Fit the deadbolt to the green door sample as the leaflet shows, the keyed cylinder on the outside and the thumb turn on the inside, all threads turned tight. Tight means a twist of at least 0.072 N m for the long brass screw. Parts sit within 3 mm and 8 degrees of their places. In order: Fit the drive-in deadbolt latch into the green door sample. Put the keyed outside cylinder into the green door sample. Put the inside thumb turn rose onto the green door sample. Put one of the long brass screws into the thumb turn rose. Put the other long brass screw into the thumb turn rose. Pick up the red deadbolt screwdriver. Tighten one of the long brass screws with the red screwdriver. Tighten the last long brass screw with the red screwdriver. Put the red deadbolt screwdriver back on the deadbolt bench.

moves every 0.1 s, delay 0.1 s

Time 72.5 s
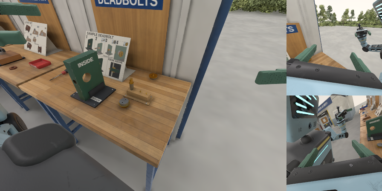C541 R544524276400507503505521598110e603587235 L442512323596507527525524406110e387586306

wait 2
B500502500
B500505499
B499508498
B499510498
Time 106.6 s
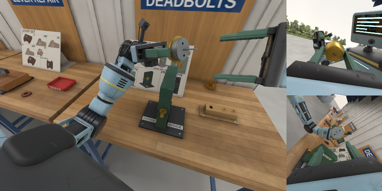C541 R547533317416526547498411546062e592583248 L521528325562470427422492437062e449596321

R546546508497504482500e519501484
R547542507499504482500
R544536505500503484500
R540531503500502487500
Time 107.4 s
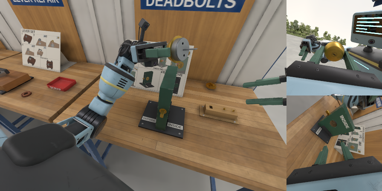C541 R578560321435556552470419550042e603583237 L521528325562470427422492437062e449596321

hold
hold
B500500501
B504499508
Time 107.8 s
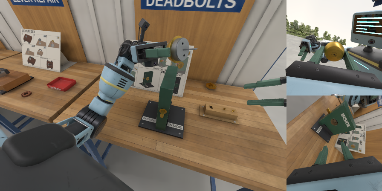C541 R579561321436557552470419551042e604583237 L521528325562470427422492437062e449596321

B510496521
B517493536
B523491549
B528490559
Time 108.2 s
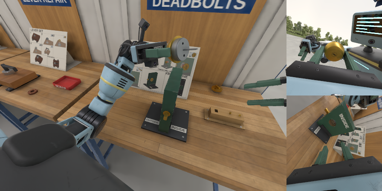C540 R579560321436557552470419551042e604583237 L521528325562470427422492437062e449596322

B531489567
B534489572
L500500500 B534488573
B532489568
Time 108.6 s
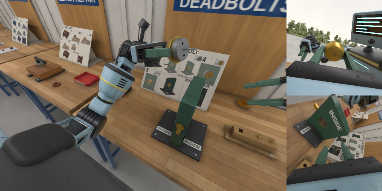C541 R579560321436557552470419551042e604583237 L521528325562470427423492437062e449596322

B529490562
B525491553
B519493541
R499499499 B512495528
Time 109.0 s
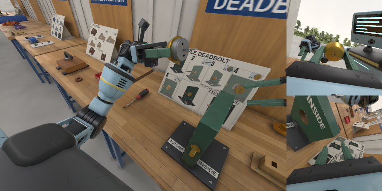C541 R579561321436557552470419551042e604583237 L521528325562470427422492437062e449596321

B505498513
hold
hold
hold
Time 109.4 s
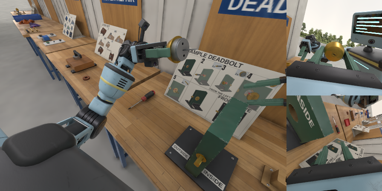C541 R579560321436557552470419551042e604583237 L521528325562470427422492437062e449596321

hold
hold
hold
hold
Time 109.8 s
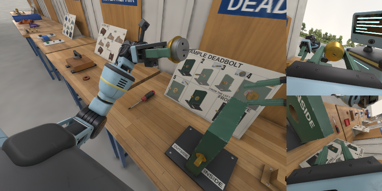C541 R579560321436557552470419551042e604583237 L521528325562470427422492437062e449596321

R508504499500500498500 L500500500
R517510499499501496500
R526515498499502493500
R533520498499503489500
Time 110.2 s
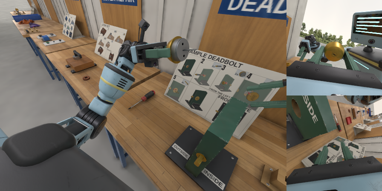C541 R585564320440561552466422552042e606582235 L521528325562470427422492437062e449596321

R542525498498505485500
R549529498497505482500
R553530496496505480500e512494487
R553528495496505479500e510494489
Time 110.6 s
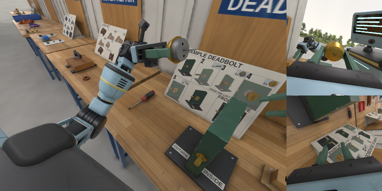C541 R603575320458574553453432557042e611580230 L521528325562470427422492437062e449596321

R554526494495505479500
R556524492494505478500
R557523490492504478500
R556522490492502479500
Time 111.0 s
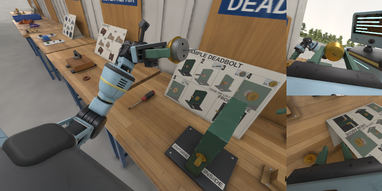C541 R627586316488587548439455565042e615577225 L521528325562470427422492437062e449596321

R555522490491502480500
R553523490491502480500e502494501
R546523493492501481500
R536523497493501484500
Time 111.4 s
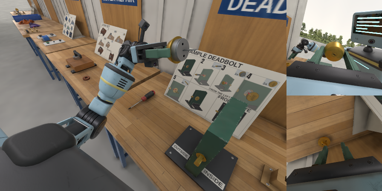C541 R650596312516592536432484571042e618572224 L521528325562470427422492437062e449596321

R524520500495501489500
R513516503497501493500
R504509503498501496500
hold
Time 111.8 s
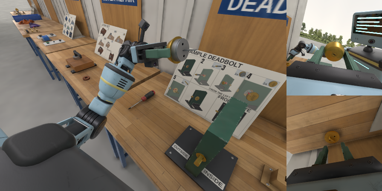C541 R660604312530591528432500573042e616572226 L521528325562470427422492437062e449596321

hold
hold
hold
R502506500501501500500
R505512501501503500500
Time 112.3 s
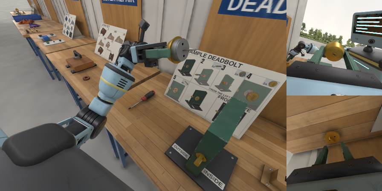C541 R659604312530591528432500573042e616572226 L521528325562470427422492437062e449596321

R507517502500504500500
R507518503500504500500
R506518503
R505515503500501500500
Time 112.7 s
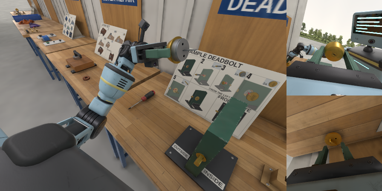C541 R663612313532591527436499577042e614574228 L521528325562470427422492437062e449596321

R504511503500501500500
R503508503
hold
hold
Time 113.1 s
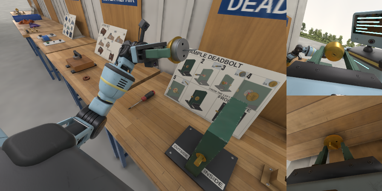C541 R664616315532591527437499577042e613574231 L521528325562470427422492437062e449596321

hold
R500500499500500500460
R500500499500500500460
R500500500500500500460
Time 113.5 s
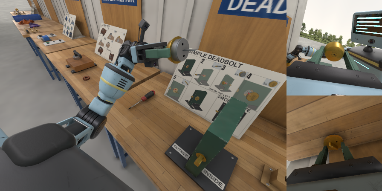C541 R664616314532591527437499577034e613574230 L521528325562470427422492437062e449596321

hold
hold
hold
hold
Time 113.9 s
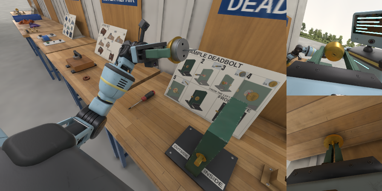C541 R664616315532591527437499577006e613574230 L521528325562470427422492437062e449596321

hold
R500494500
R500487500
R500479500501500500500
R498475499501501501500 L500500500500500501500
R490472497503504506500e504496496 L501506504498500504500
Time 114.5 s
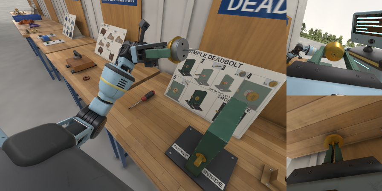C541 R664610314532591527437499578006e615571230 L521528325562470427422492437062e449596321

R479474495506507513500 L503513509496500508500
R465481493508510518500 L503518512494500511500
R455485494509513522500 L503518512493500513500
R452486501508514524500 L507515510491501514500
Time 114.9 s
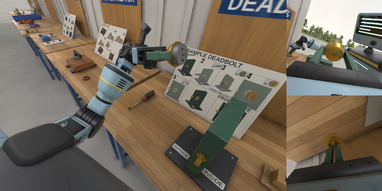C541 R652600312516593534449479583006e616574224 L522534329566474429425477439062e445595322

R457484509507513525500 L512509509489501515500
R462482516506511524500e490504514 L516504508489501514500
R468482518505510522500 L517502507490501512500
R474484514503508516500 L514502505492501509500
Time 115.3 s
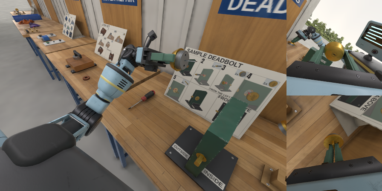C541 R635593316490590542476456587006e613576229 L528538333570478432431452445062e445592324

R481487508502505510500 L509503504494501506500
R490493503501502505500 L504501502
hold
hold
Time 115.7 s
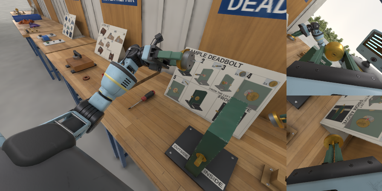C541 R628589320481587545488452587006e612576231 L531539335570479432435444450062e446591324

hold
R499499500
hold
L499499499
hold
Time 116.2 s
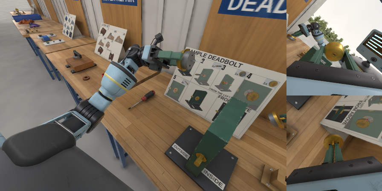C541 R628588320481587545488452587006e612576231 L531539335570479432435444449062e446591324

L500499500
hold
hold
B496502496
B487508485
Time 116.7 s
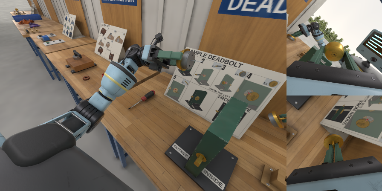C541 R628589320481587545488452587006e612576231 L531539335571479432435444449062e446591324

B474517470
R497496497501500500500 B463525456
B456529449
B454530446
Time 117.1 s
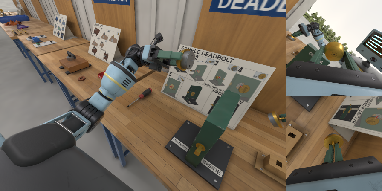C541 R628589320481587546488452587006e611576230 L531539335570479432435444450062e446591324

B458528451
B466522460
B478514474
B491506489
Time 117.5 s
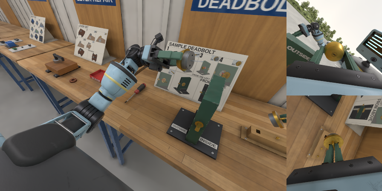C540 R629588320481587546488451587006e612576230 L532538335570479432434444449062e447591325

hold
hold
hold
R499498499 L498498498
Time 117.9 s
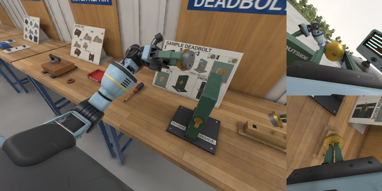C541 R628589319481587546488452587006e612576230 L531539335571479432435444450062e446591324

hold
hold
hold
hold
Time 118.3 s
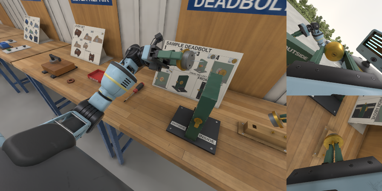C541 R628589320481587546488452587006e612576231 L531539335571479432435444449062e446591324

hold
R490500500500502504500 L501509502498500503500
R479501500501504509500 L502519504494499507500
R469504501501506515500 L501528509490497511500
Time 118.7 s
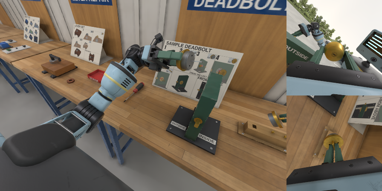C541 R625589320479586546492451587006e611578230 L532542335571480433437440451062e445592324

R462504502501508521500 L500532512487494514500
R459504502500509525500 L499536514483494516500
R459503501499509526500e483525501 L499538514481494517500
R458499498497508527500e481525502 L499542514480496518500
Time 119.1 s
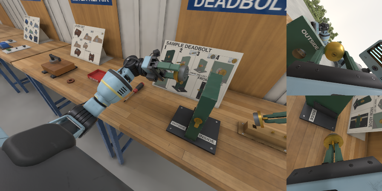C541 R612590320462577551514451586006e608585229 L532554340579483441453422459062e438596322

R459495496495507528500 L498544512479499519500
R458492494493507528500 L499547509478501520500
R458490494492507528500 L502547505479503520500
R459491496491506526500 L508543499481504520500
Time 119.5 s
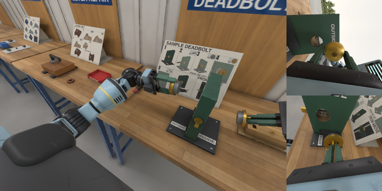C541 R591588319436557552544472585006e598598230 L532576345585491448483402490062e432598320

R463494499491504523500 L513535495483503518500
R471499503494502517500e480513505 L514521493487501513500
R481503504496501510500e484509505 L513509493492500508500
R491502503498500505500e493504503 L508501495497500503500
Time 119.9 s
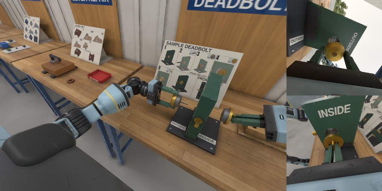C541 R578587319425542550554495584006e591603231 L536589344585498447506401512062e434598320

R497500501
hold
L499499500
hold
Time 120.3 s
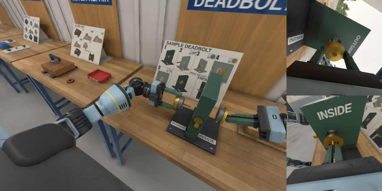C541 R575587320423540550554499584006e589604232 L538589343585500447509401515062e434598320

hold
hold
L504499498499500501500
L507498496498501501500
L510497494498501501500
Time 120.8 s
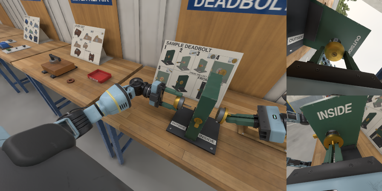C541 R575587320423540550554499584006e589604232 L539589342584500446510402516062e435598320

L511498493498501502500
L510498494498500501500
L508498495
L505499496
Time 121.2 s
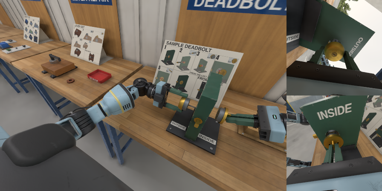C541 R575587320423540550554499584006e589604232 L544588339584500446512402518062e438598320

L503500497
L502500499
hold
hold
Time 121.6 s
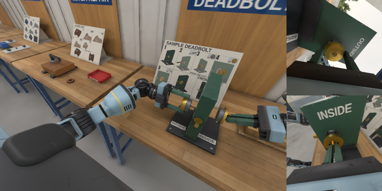C541 R575587320423540550554499584006e589604232 L545589339584500446512402518062e438598320

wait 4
L500499500
hold
hold
L501499499
L503499498
L504499497
L504499497
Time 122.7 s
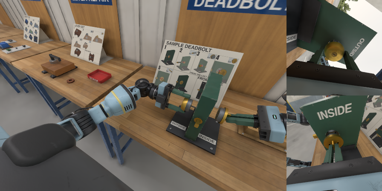C541 R575587320423540550554499584006e589604232 L546588338584500446512402518062e439598320

L504499497
L505500497
L505499497
L505499497
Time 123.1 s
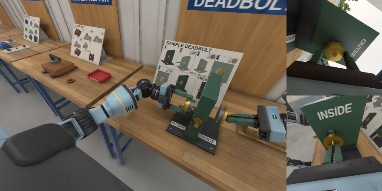C541 R575587320423540550554499584006e589604232 L548589337584500446512402518062e440598320

L504499496
L504499496
L504499497
L503499498
